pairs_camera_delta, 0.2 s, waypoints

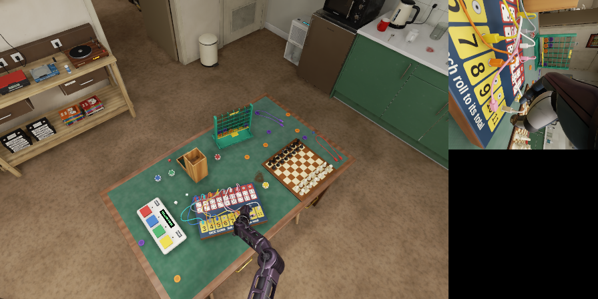R 150 355 1425, 65 22 72, -35 -76 55, 12, tips 13 22 104, 13 57 106, 5 37 62, -8 34 55, -18 32 50. Base. Camera 1472, 0 -59 -81

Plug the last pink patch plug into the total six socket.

position x=+2 y=+2 z=+7 rotation rx=-1.2 ry=-3.1 rz=+1.6 grip=+1 index index_x=+0 index_y=+0 index_z=+0 middle middle_x=+0 middle_y=+0 middle_z=+0 ring ring_x=+0 ring_y=+0 ring_z=+0 little little_x=+0 little_y=+0 little_z=+0
